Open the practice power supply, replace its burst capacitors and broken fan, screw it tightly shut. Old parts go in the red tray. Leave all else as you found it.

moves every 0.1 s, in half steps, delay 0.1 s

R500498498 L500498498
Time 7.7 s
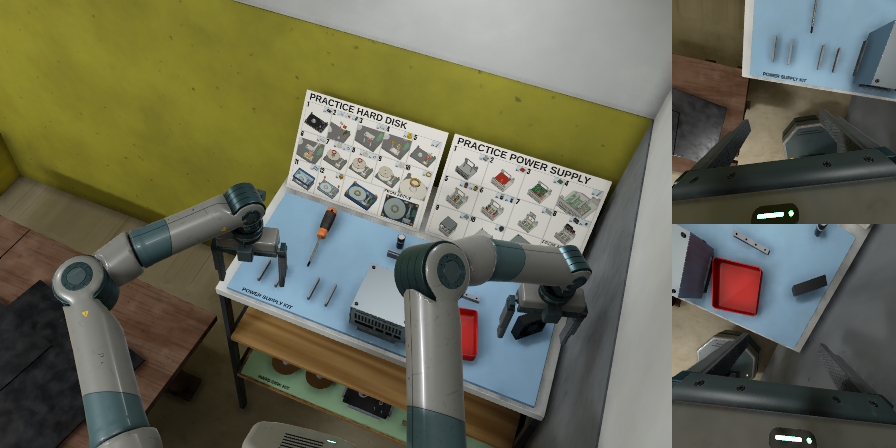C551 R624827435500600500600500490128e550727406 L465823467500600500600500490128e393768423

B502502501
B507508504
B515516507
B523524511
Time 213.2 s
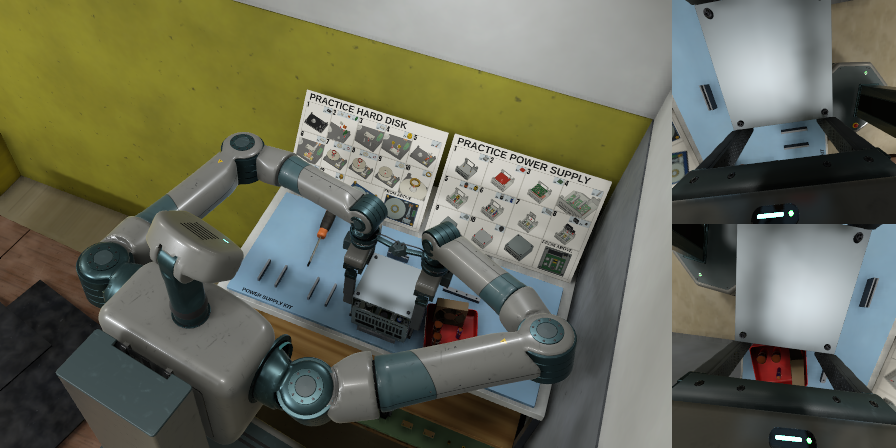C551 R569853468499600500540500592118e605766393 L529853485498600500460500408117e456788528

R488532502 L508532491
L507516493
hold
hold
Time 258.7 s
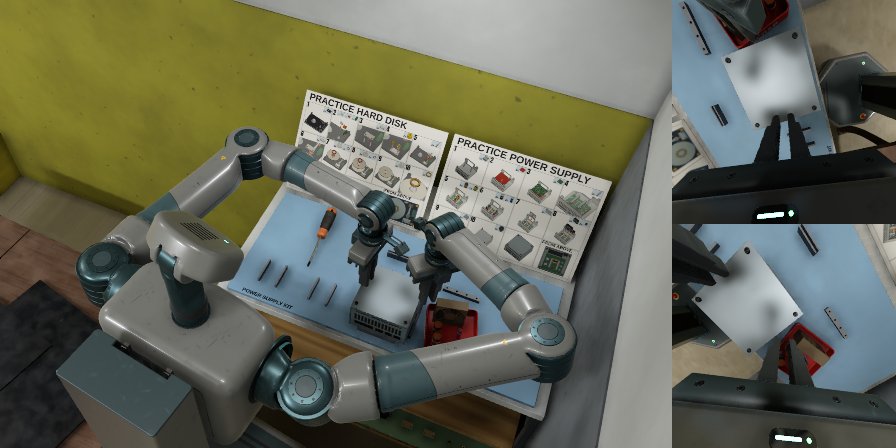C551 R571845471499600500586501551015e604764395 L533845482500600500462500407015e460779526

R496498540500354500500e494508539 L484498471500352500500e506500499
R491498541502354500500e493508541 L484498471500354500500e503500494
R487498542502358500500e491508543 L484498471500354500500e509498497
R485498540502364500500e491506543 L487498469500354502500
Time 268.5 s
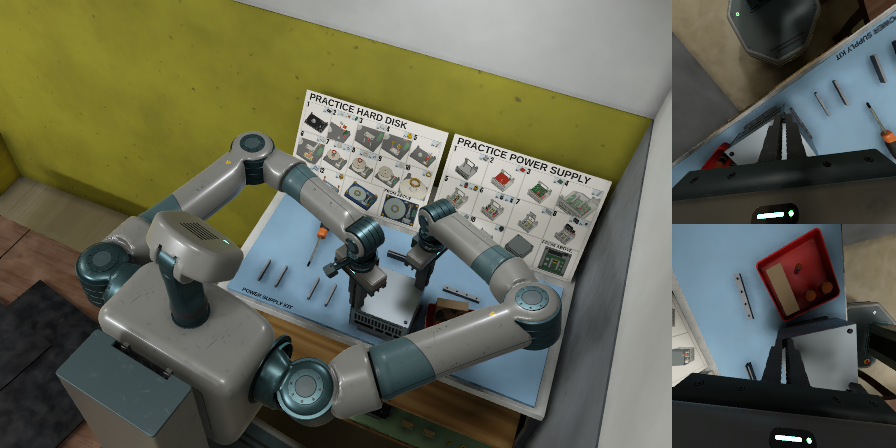C551 R569850483500600500430500429008e601761408 L527850469500600500435500576008e463781524

hold
R498498500
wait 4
R496498499500476500510 L498498500500476500510
R496500499500448500507 L498498500500450500507
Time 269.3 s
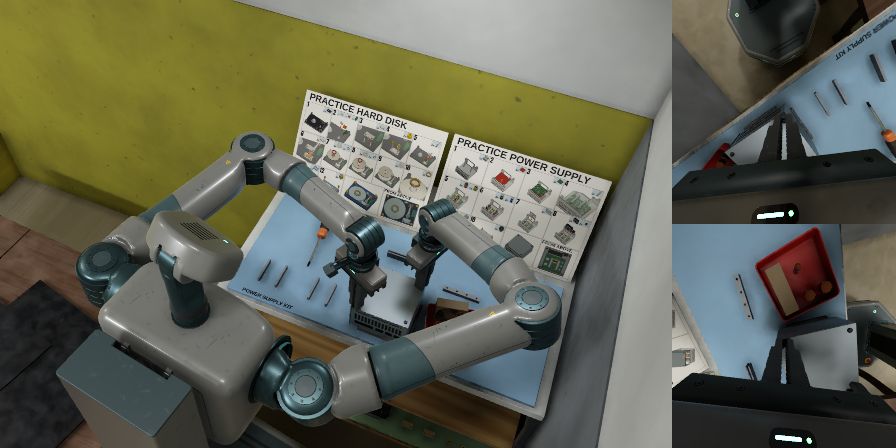C551 R569850484500600500431500428008e601761408 L528850469500600500434500575018e463781524

R496500499500410500500 L498498500500410500500
R496500499500380500500e502512502 L498498500500378500500
R496500499500358500500 L496498499500358500500
R496500499500348500500e499508506 L496498499500348500500
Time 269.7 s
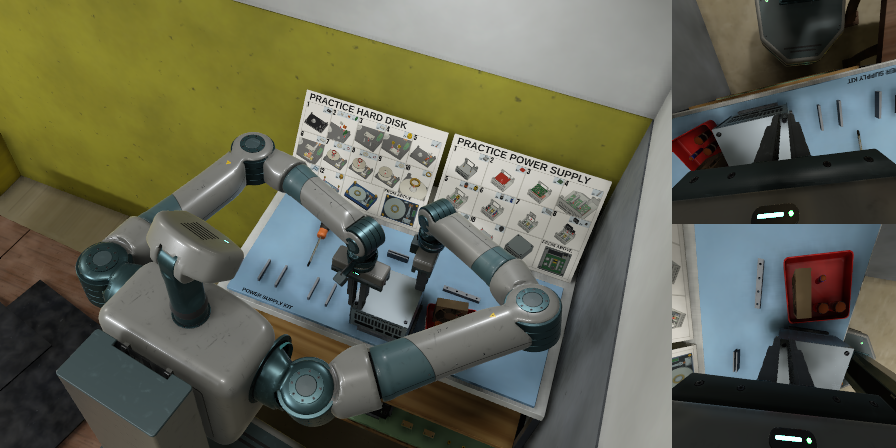C551 R569850484500600500479500402015e601762408 L528850469500600500404500529015e463781524

R496500499500342500500 L496500499500344500500
R496498497500342500500 L498498500500342500500e502500498
R496498497500342500500 L498498500500342500500
R498498500500342500500 L498498500500342502500
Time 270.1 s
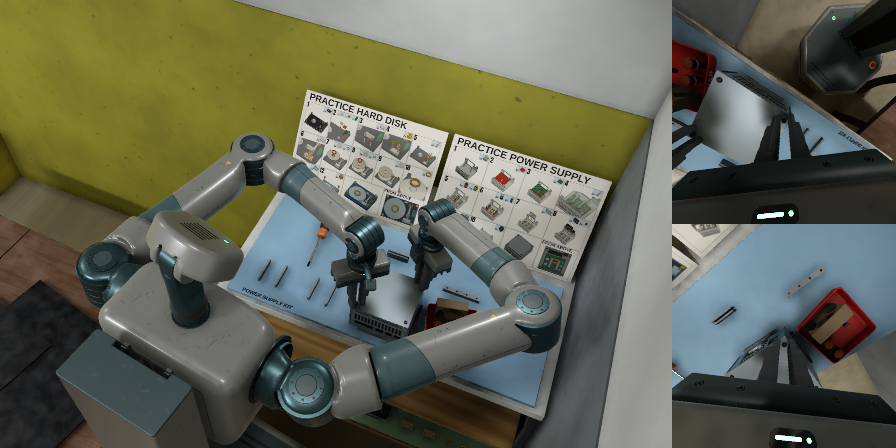C551 R569850483500600500560500420015e602764407 L528850469500600500415500448015e463781524

R498498500500342500500e502514502 L498498500500342500500e502500502
R498498500500342500500 L496498499500342502500
R498498500500342500500e499506504 L496498499500344500500
R496498499500342500500 L496498499500344500500
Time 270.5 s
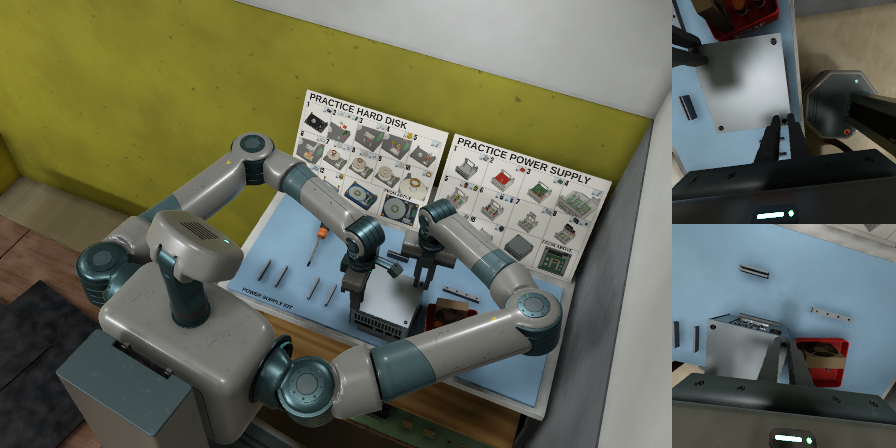C551 R569850483500600500600500492015e602765407 L528850469500600500483500401015e463781524

R496498499500342500500 L498498500500342500500
R496498499500342500500e499508506 L498498500500342500500e502500498
R498498500500342500500 L498498498500342502500
R498498500500344500500 L498498498500342502500
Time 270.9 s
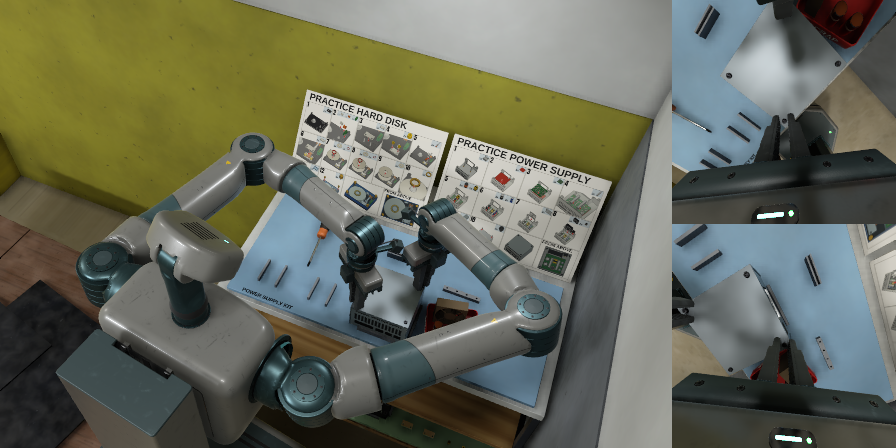C551 R569850483500600499572501569015e602766407 L528850469500600500562500422015e463781524

R498498500500344500500e499506504 L496498497500342500500
R498498500502344500500 L496498499500342500500
R496498499502348500500 L496498499500348500500e502498498
R496498499500368500500 L498498500500370500500
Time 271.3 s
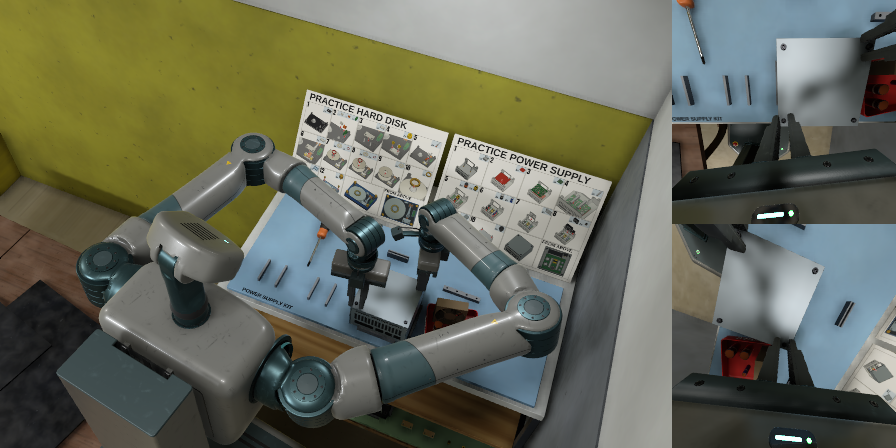C551 R569850484500600500497500600015e602767407 L527850469500600500600500495015e463782524

R496498499500402500500 L498498500500402500500
R498498500500460500500 L498500500500462500500
R498498500500520500485 L498500500500520500485
R498498500500578500500e500498502 L496498499500578500500
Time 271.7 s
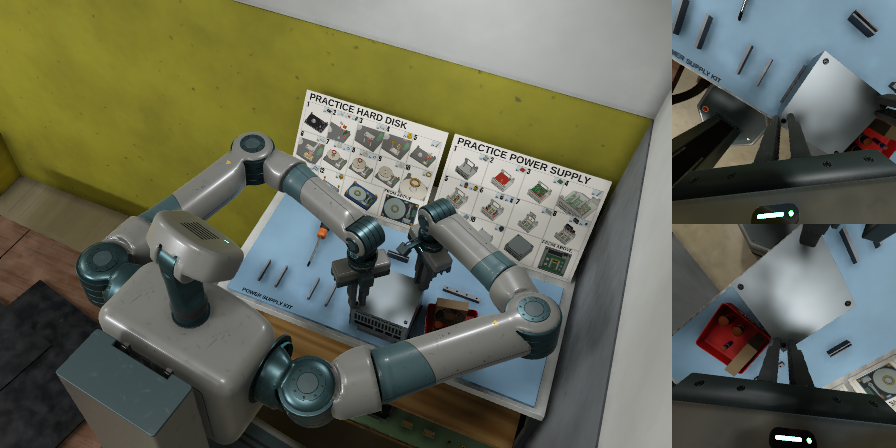C551 R569850484500600500463500593008e602768407 L528850469500600500596500529015e463781524

R498498500500618500500 L498498498500618500500
R498498500500642500500e497490504 L498498498500642498500
R498498500500652500500 L498500500500652498500
R498498498500656500500 L498498500500656498500
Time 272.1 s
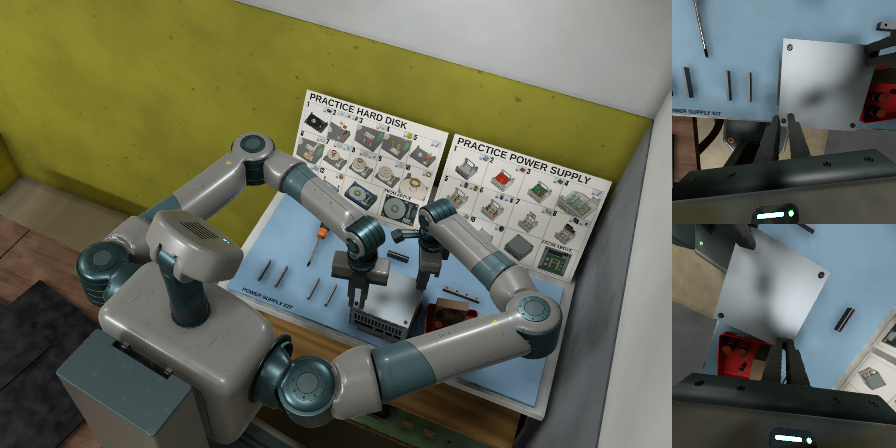C551 R569850484500600500529500596008e602767407 L528850469500600500593500463008e463782524

R498498498498658500500e497492506 L498498500500658500500e500498500
R498498498498658500500 L498498500500658500500
R496498497498658500500 L498498500500658500500
R496498497498658500500e497494508 L498498500498658500500
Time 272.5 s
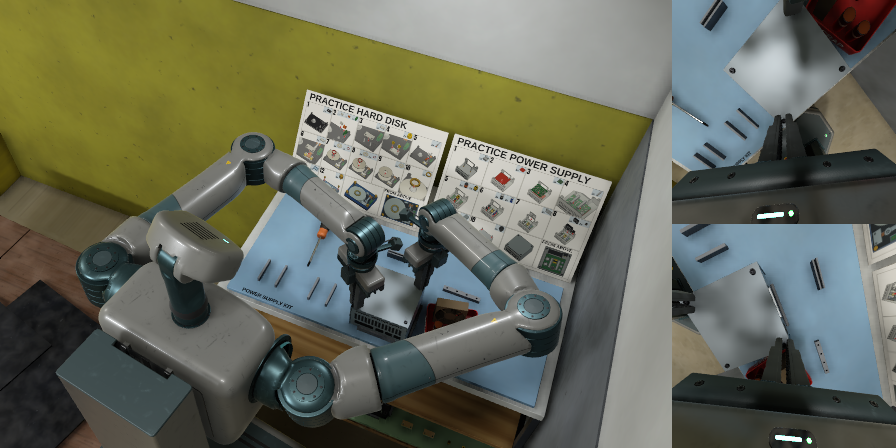C551 R569850484500600500591500542008e602766407 L528850469500600500533500406008e463781524

R496498497500658500500 L498498500498658500500
R496498497500658500500e497492506 L498498500498658500500
R496498497500658500500 L498498500500658498500
R496498497500658500500e497490506 L498498500500658498500e500496500
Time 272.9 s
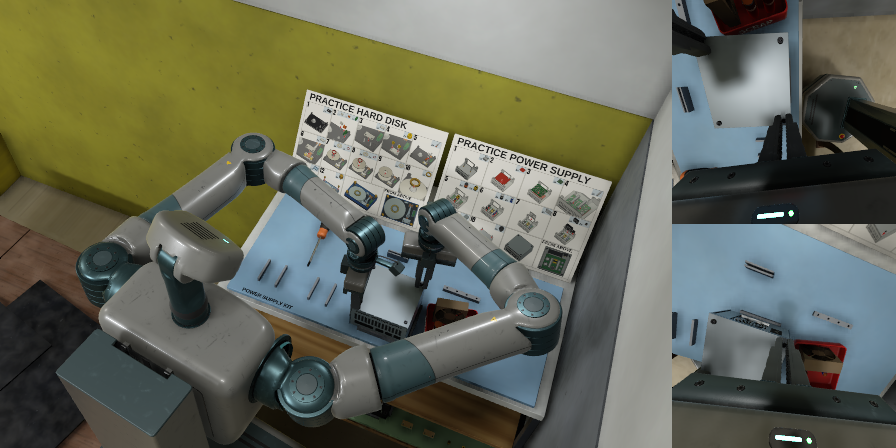C551 R569850484500600500591500459008e602765407 L528850469500600500451499413008e463782524

R496500497500658500500 L498498500500658498500
R496500497500658500500 L498498500500658500500
R496500497500658500500e497492504 L498498500498658500500
R494500497500658500500 L498498500498658500500
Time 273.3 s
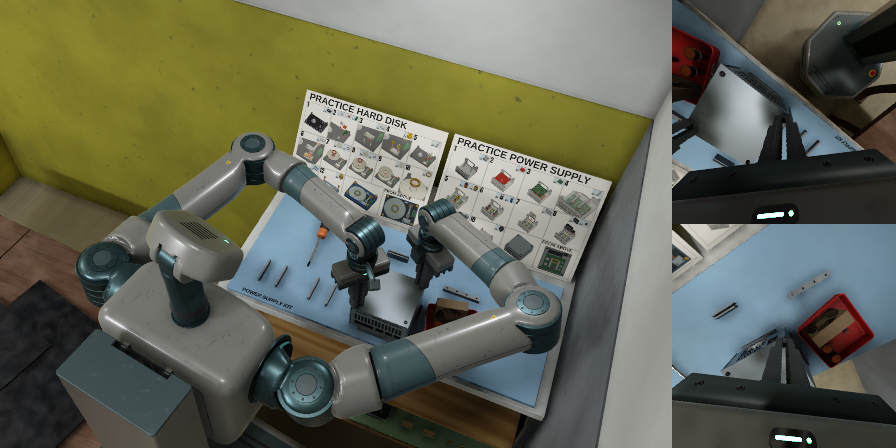C551 R569850484500600500530500405008e601763408 L528850469500600500402500479008e463781523

R494500499500658500500 L498500500498658500500
R494500499500650500500e497492506 L498500500498650498500e498500502
R494500499500628500500 L498500500498630498500
R496500499500592500500 L498500500498592498500
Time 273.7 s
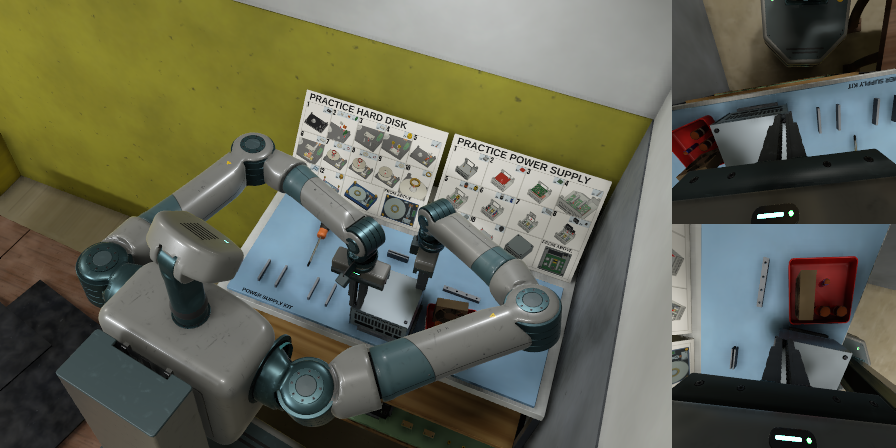C551 R569850484500600500452500413008e601762407 L527850469500600499417501555008e462781524

R496500499498534500500 L498500500502536500500
R496500499500474502510 L498500500500474500510
R496500499500416500507e499504504 L498500500500416500507
R498500500500378500500 L498498500500378500500
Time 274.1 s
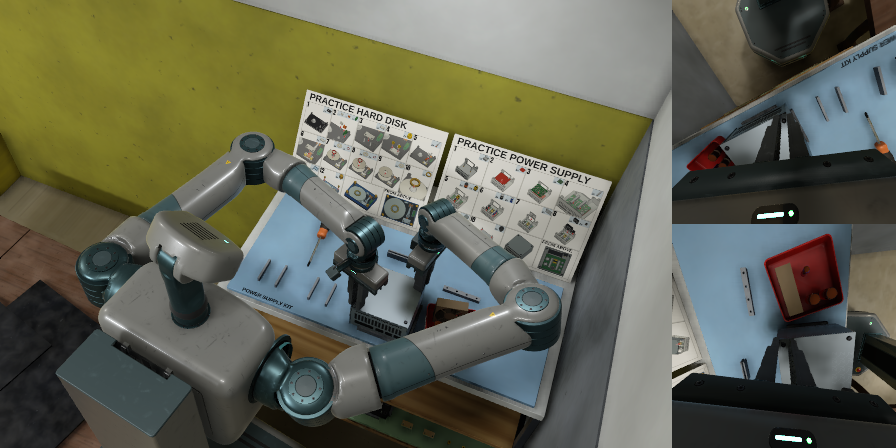C551 R569850483500600500449500414018e601762408 L528850469500600499419500558017e463781524

R496500499500356500500 L496498499500356500500
R494500499500346500500e502512502 L496498499500346502500
R494500499500342502500 L496498499500344502500
R494500497500340502500 L496498497500342502500e502498500
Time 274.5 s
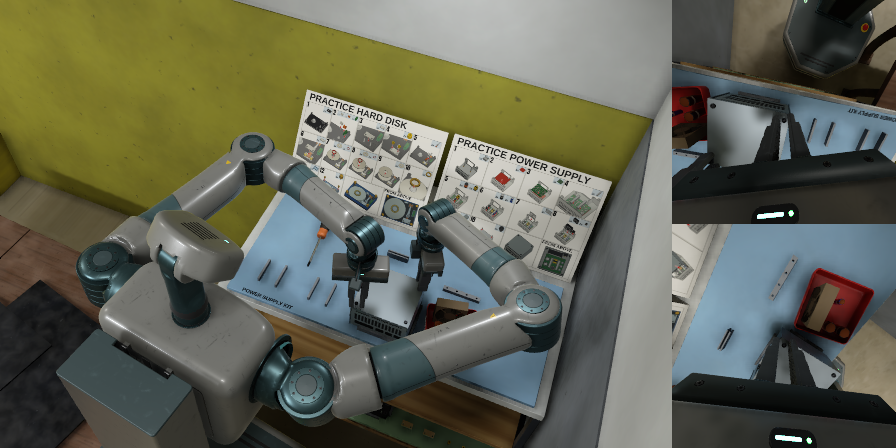C551 R569850484500600500525500403015e601763408 L528850469500600499401500483014e463782524

R498498500500340500500e502512500 L498500498500342500500
R498498498500342500500 L498498500502342500500
R498498500500342500500 L496498499500342500500
R496498499500342500500e499508506 L496498499500342500500
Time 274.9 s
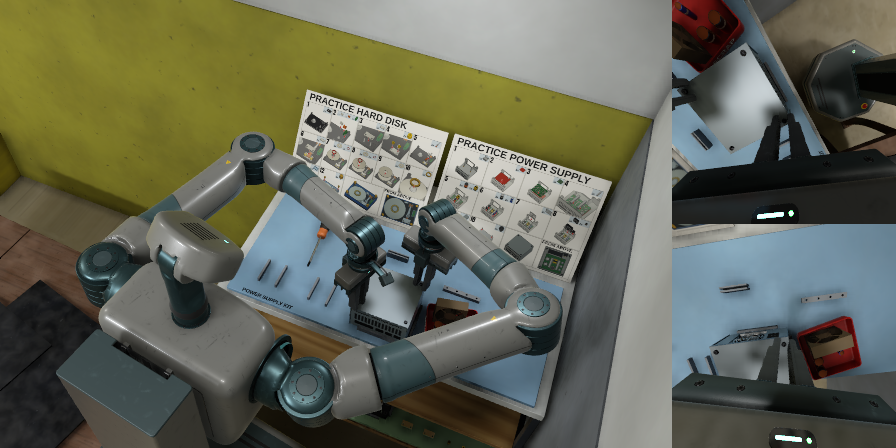C551 R569850483500600500589500455015e602765407 L528850469500600500447500415014e463781524

R496498499500342500500 L496498499500342500500
R496498501500342500500 L498498500500342502500
R498498502500342500500e499508506 L498498500500344502500
R498498500500342500500 L498498500500344500500e502500498
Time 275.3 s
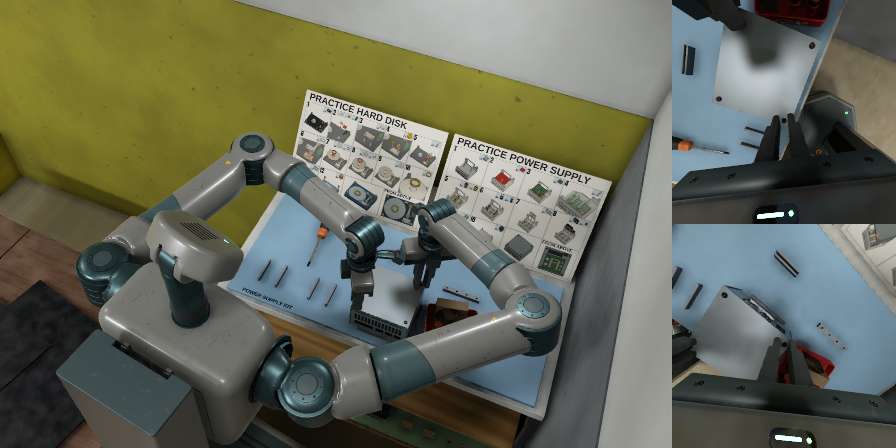C551 R569850484500600500593500537015e602766407 L528850469500600500529500404014e463782524

R498498500500342500500 L498498500500344500500
R496498499500342500500 L496498499500342500500
R496498499500344500500e502512500 L496498499500342500500
R498498500502344500500 L498498500500342500500
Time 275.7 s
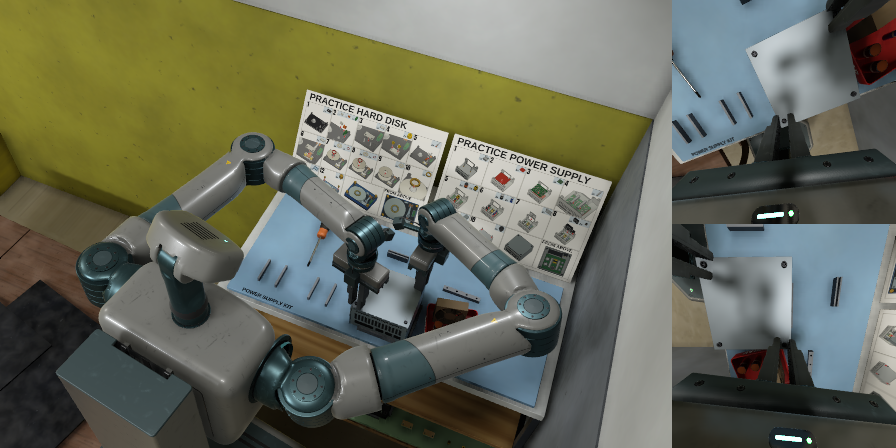C551 R569850484500600499533501594015e602767407 L527850469500600500591500458014e463782524

R498498500502352500500e500506502 L498498498500352500500e502498498
R498498498500372500500 L498498498500374500500
R498498498500404500500 L498498498500404500500
R496498499500442500500 L496498499500442500500
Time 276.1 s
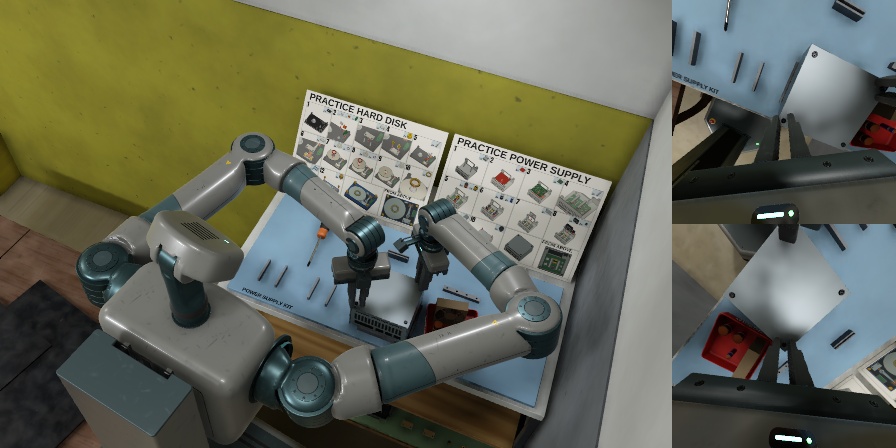C551 R569850483500600500463500593015e602768407 L528850469500600500596500528014e463781524

hold
hold
hold
hold
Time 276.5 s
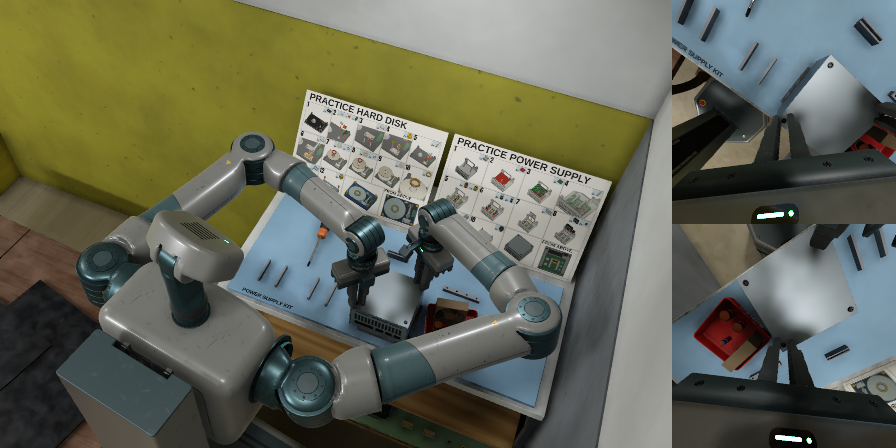C551 R569850484500600500452500588015e602768407 L528850469500600500592500540014e463781524

hold
R498498500500522500485 L498498500500522500485
R498498500500550500500 L498498500500550500500
R498498498500590500500e497496506 L498500500500590500500
R498498500500622500500 L498500500500622500500
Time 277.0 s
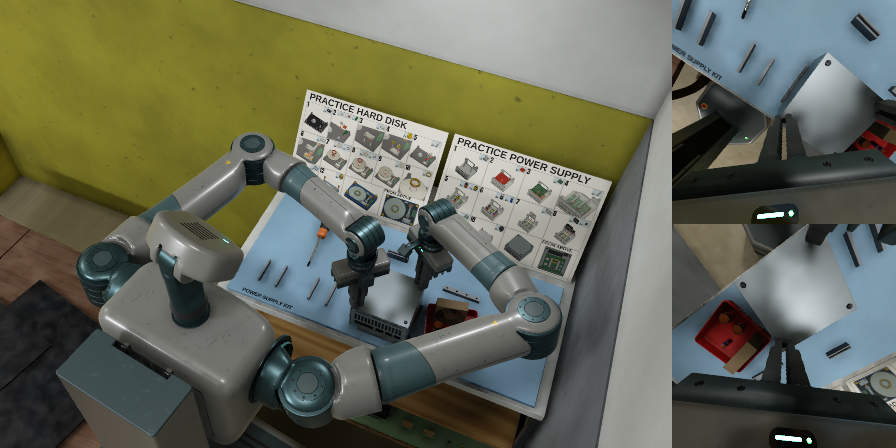C551 R569850484500600500464500593008e602768407 L528850469500600500596500527008e463781524

R498498500500642500500 L498500500500642498500
R498498500500652500500e497494508 L498500500500652498500e500498500
R498498498500656500500 L498500500500656498500
R498498498500658500500 L498500500500656500500
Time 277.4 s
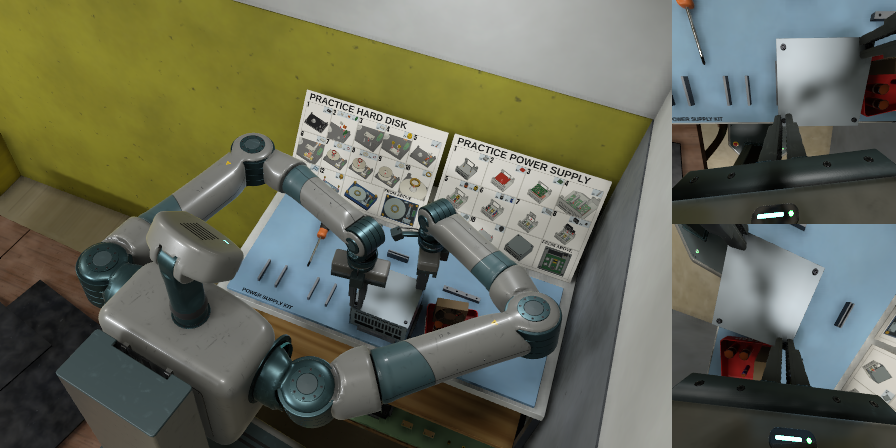C551 R569850484500600500537500593008e602767407 L528850469500600500589500455008e463781524

R498498498500658500500e497494506 L498500500500656500500
R498498498500658500500 L498500500500658500500
R496498497500658500500 L498500500500658498500
R496498497500658500500e497492506 L498500500500658498500
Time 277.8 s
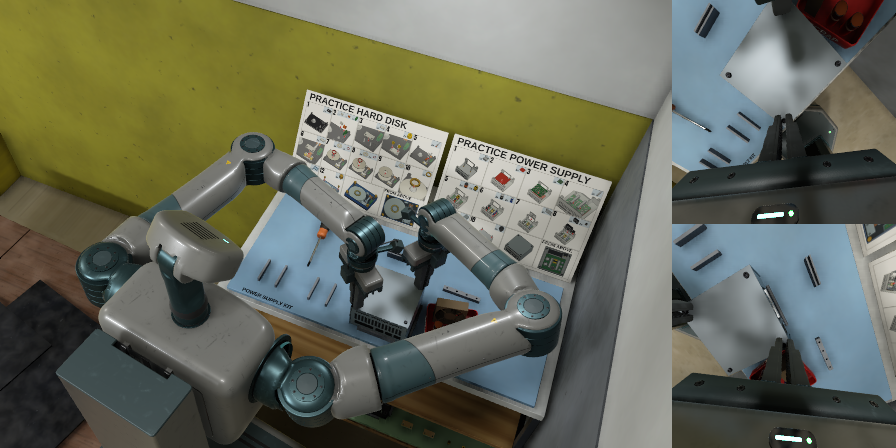C551 R569850484500600500594500534008e602766407 L528850469500600500525500403008e463781524

R496498497500658500500 L498500500500658498500
R496498497500658500500 L498498500500658498500
R496498497500658500500e497492506 L498498500500658500500e500498500
R496500497500658500500 L498500500500656500500
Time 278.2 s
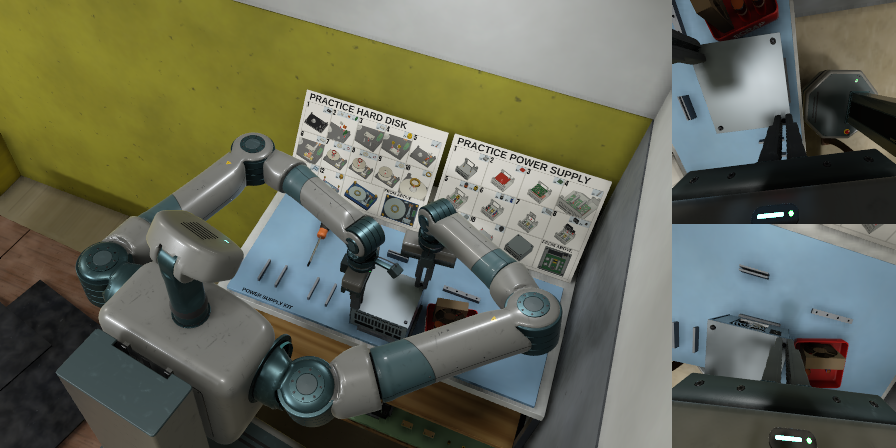C551 R569850484500600500588500452008e602765407 L528850469500600500444500417008e463782524

R496500497500658500500e497490504 L498500500500656500500
R494500497500658500500 L498498500498658498500
R494500497500658500500e497490504 L498498500498658498500
R494500497500658500500 L498498500498658500500
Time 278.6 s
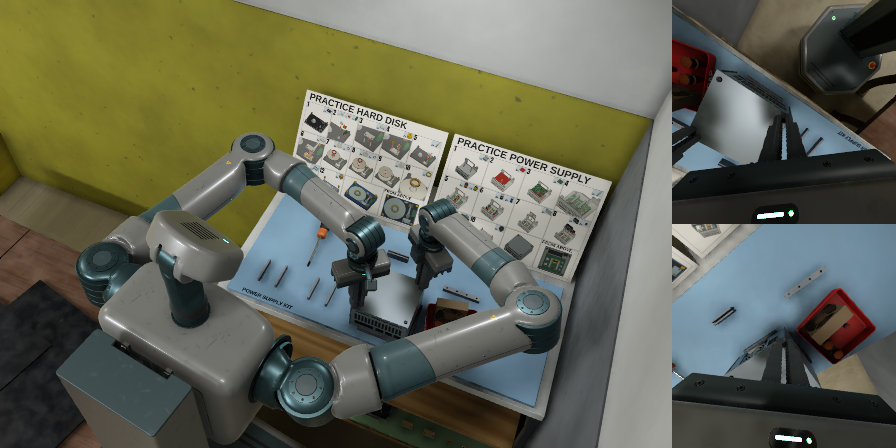C551 R569850484500600500522500402008e601763408 L528850469500600500401500487008e463781524

R494500499500652500500 L498500500498652500500e502496500
R494500499500632500500 L498500500500632500500
R494500499500598500500 L498500500500598500500
R496500499500540500500e497496506 L498500500500540500500
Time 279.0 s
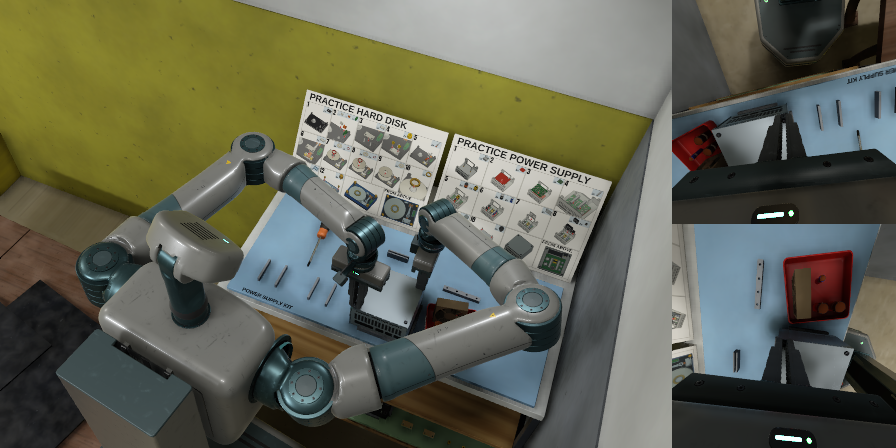C551 R569850483500600500446500416008e601762408 L527850469500600500421500561008e463781524

R496500499500480500510 L498500500500480500510
R496500499500422500507 L498500500500422500507
R496500499500380500500 L498500500500380500500
R496500497500356500500e502510502 L498498500500356500500
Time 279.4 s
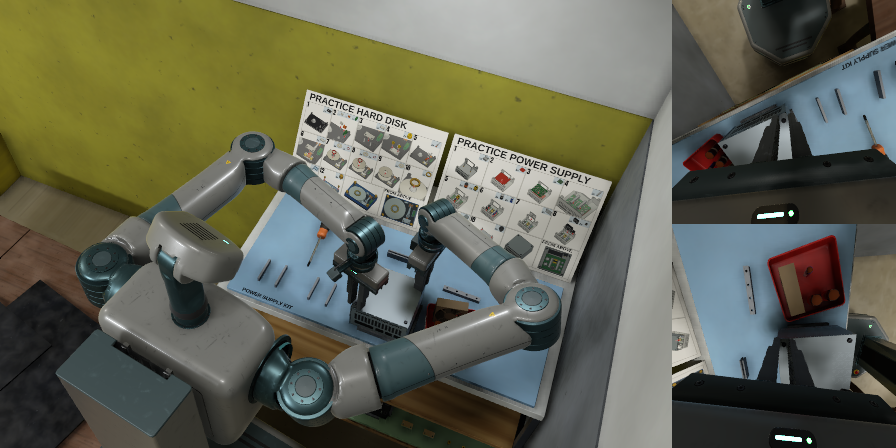C551 R569850484500600500454500411014e601762408 L528850469500600500415500553015e463781524

R496500497500346500500 L498498500500346500500
R496500499500342500500 L496498499500344500500
R496498499500342500500e502514502 L496498499500344500500
R498498500500342500500 L496498499500342502500e502498500
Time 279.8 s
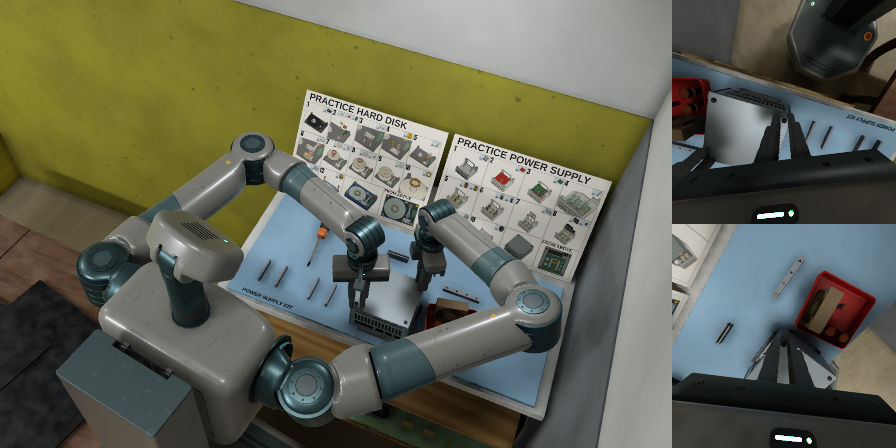C551 R569850483500600500533500406014e602764408 L528850469500600500403500475015e463782524

R498498500500342500500 L498498500500342502500
R496498499500342500500e499508506 L498498500500342502500
R496498499500342500500 L496498499500342500500
R498498500500342500500 L496498499500342500500
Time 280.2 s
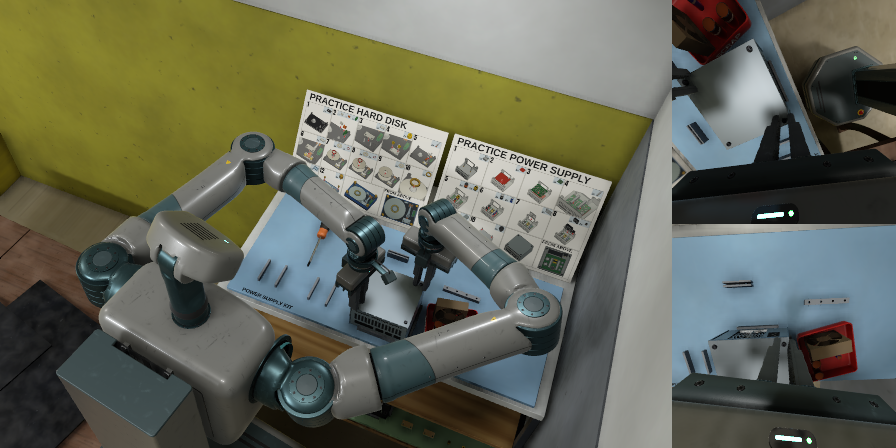C551 R569850483500600500593500463015e602765407 L528850469500600499455499411015e463781524

R498498500500342500500e502512500 L496500499500342500500
R498498500500342500500 L498498500500344500500
R498498500500342500500e499504504 L498498500500344502500
R498498500500344500500 L498498498500342502500
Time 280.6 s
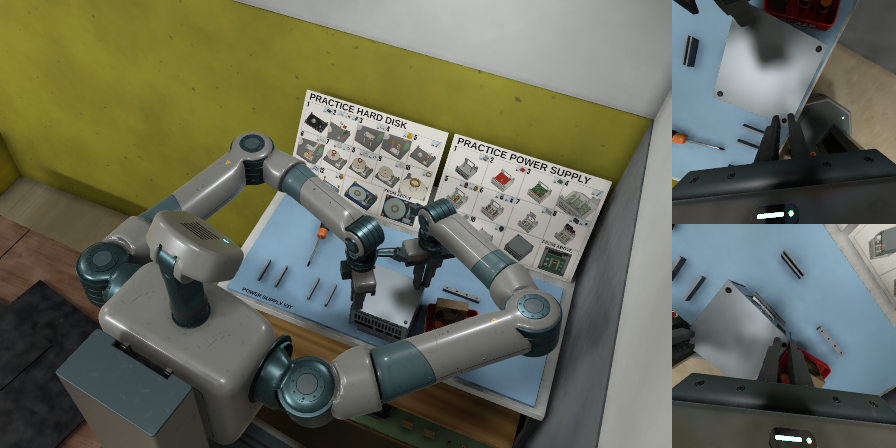C551 R569850483500600500589500545015e602766407 L528850469500600500537500407015e463781524

R496498499500344500500 L498498498500342502500
R496498499500342500500e502510500 L498498500500342500500e504498499
R496498499500342500500 L498498500502342500500
R498498500500350500500e499506504 L496498499502350500500
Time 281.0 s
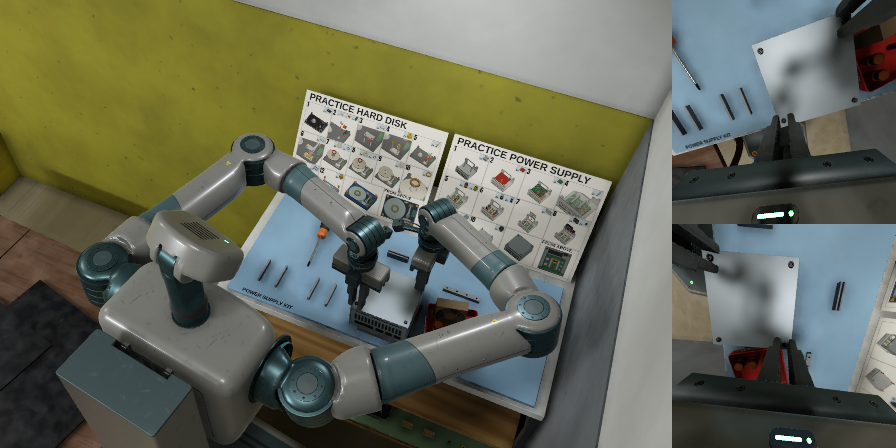C551 R569850483500600499525501597015e602767407 L528850469500600499594500466015e463781524

R498498500500372500500 L496498499500372500500
R498498500500408500500 L496498499500408500500
R498498500500466500500 L498498500500466500500
R498498500500526500485 L498498500500526500485
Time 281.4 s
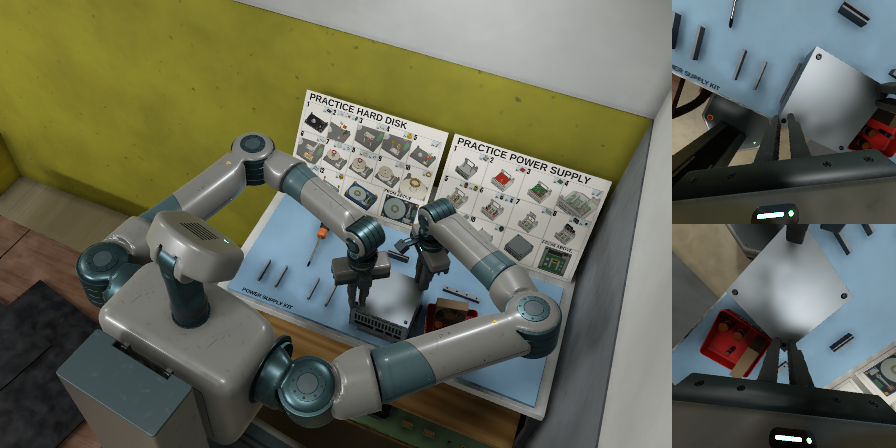C551 R569850484500600499461501592015e602768407 L528850469500600500595500531015e463782524

R498498498500584500500e500496500 L498498498500584498500
R496498499502622500500 L498498498498622498500
R496498499500644500500 L498498498498644498500
R496498499500652498500e497492506 L498498498500652500500e500498500
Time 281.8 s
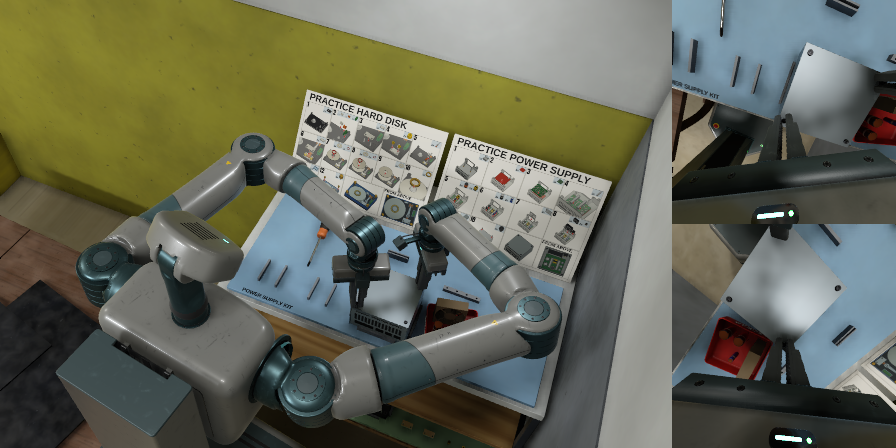C551 R569850484500600500501500600008e602768407 L528850469500600500600500490008e463782524

R496498499500656500500 L498498498500656500500
R496498497500656500500 L496498497500658500500
R496498497500658500500e497494506 L496498499500658500500
R496498497500658500500 L496498499498658498500
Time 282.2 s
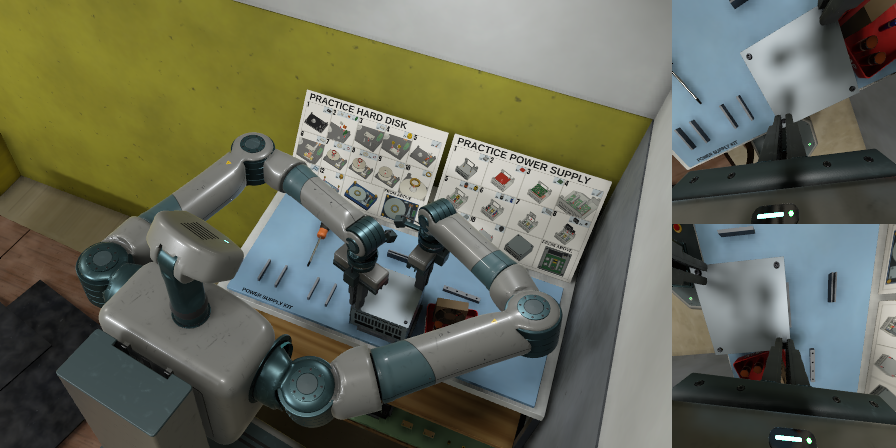C551 R569850484500600500575500566008e602767407 L528850469500600500559500420008e463781524

R496498497500658500500 L496498499498658498500e500496502
R496498497500658500500 L496498499498658498500
R496498497500658500500e497492506 L496498499500658500500
R496498497500658500500 L496498499500658500500
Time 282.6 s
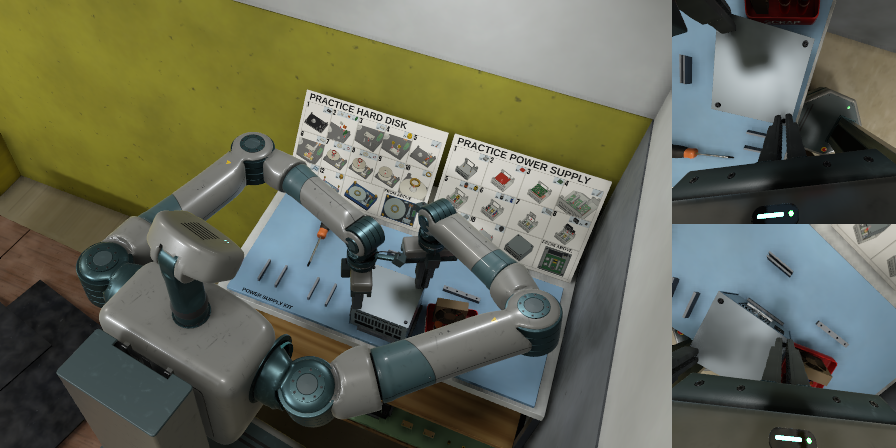C551 R569850484500600500599500488008e602765407 L528850469500600499479499402008e463781524

R496498497500658500500 L496498499500658500500
R496500497500658500500e497492506 L496498499500658500500
R496500497500658500500 L498498500500658500500
R496500497500658500500e497490506 L498498500500658500500
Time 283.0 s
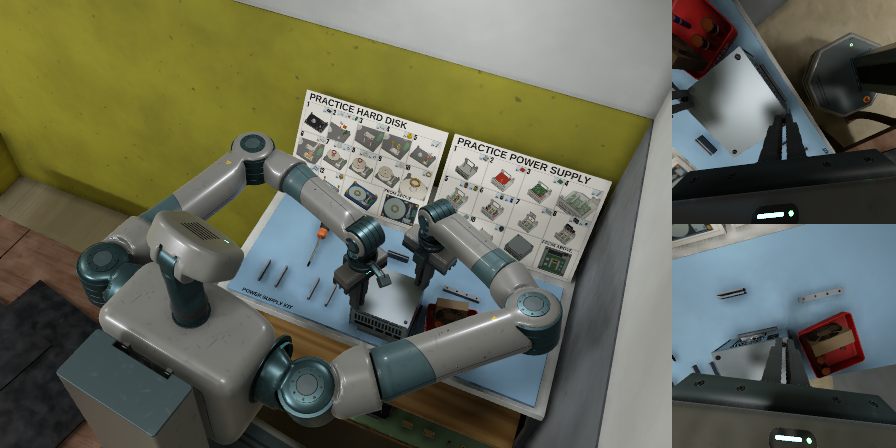C551 R569850484500600500556500417008e602764407 L528850469500600500413500451008e463781524

R496500497500656502500 L498498500498658500500
R496500499500656502500e497490504 L498500500498658500500
R496500499500648500500 L498500500498648498500
R496500499500628500500 L498500500498626498500e498498502
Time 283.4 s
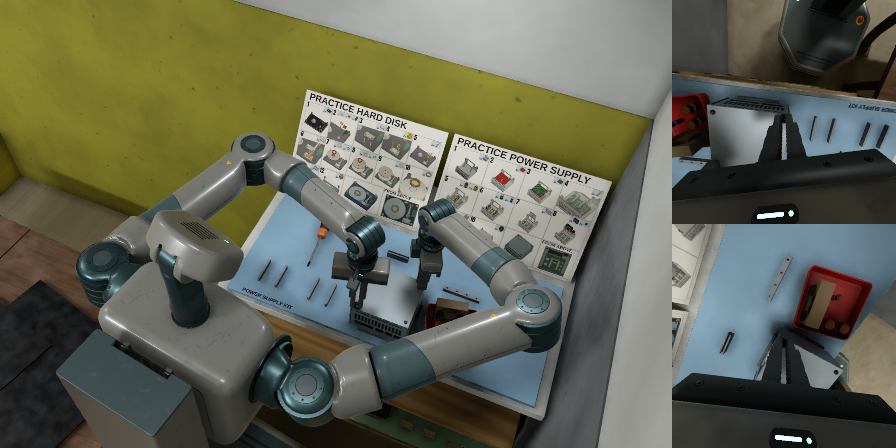C551 R569850484500600500476500403008e601762408 L527850469500600500406500533008e463782524

R496500499500596500500 L498500500498596500500
R496500499500558500500 L498500500500558500500
hold
hold
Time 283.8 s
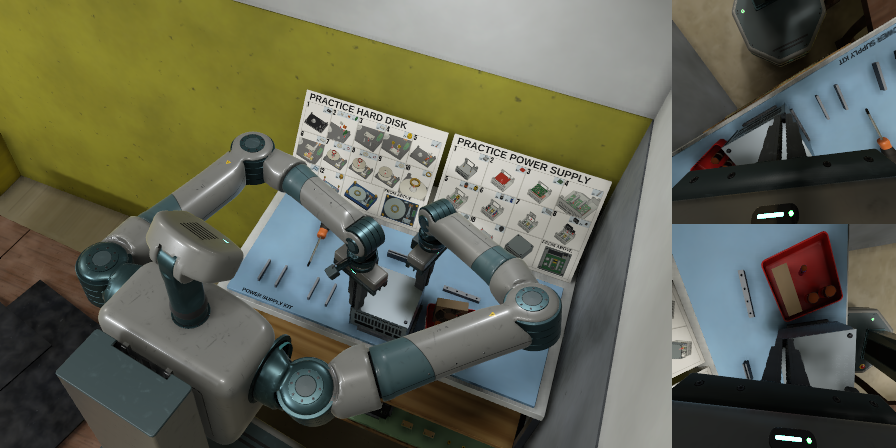C551 R569850484500600500432500427008e601761408 L527850469500600500433500574008e463781524

R496500499500504500500
hold
hold
hold
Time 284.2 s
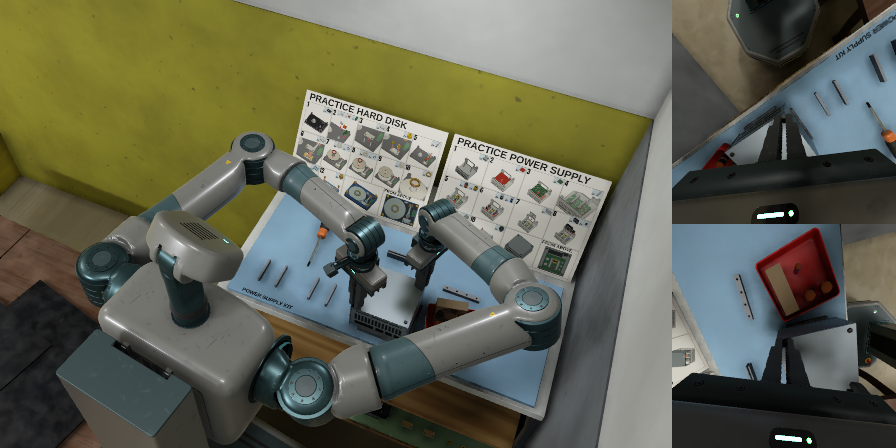C551 R569850484500600500430500429008e601761408 L527850469500600500435500576008e463781524

R498498500500500500500
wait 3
R496498499500476500510 L498500500500476500510
R496500499500448500507 L498500500500450500507
R496500499500408500500 L498500500500410500500
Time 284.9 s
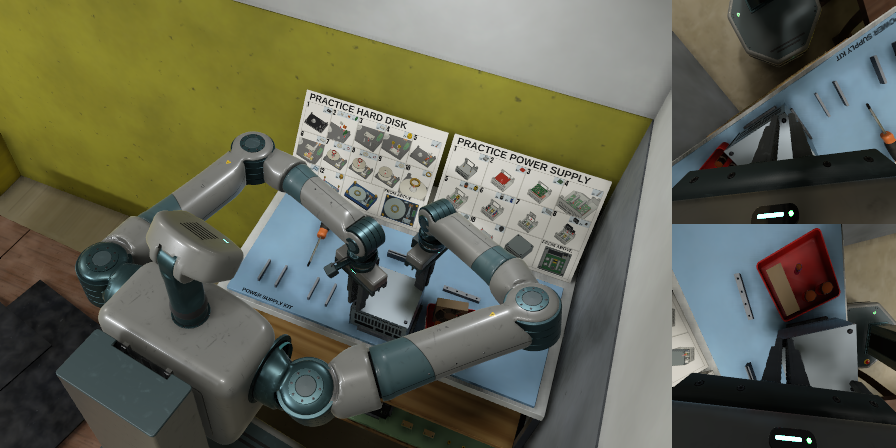C551 R569850484500600500436500423008e601762408 L528850469500600500429500570014e463781524

R496500499500378500500e502512502 L498500502500378500500
R496500499500358500500 L498500502500356500500
R496500499500346500500e499508506 L498498502502346500500
R496500499500342500500 L496498501500344500500
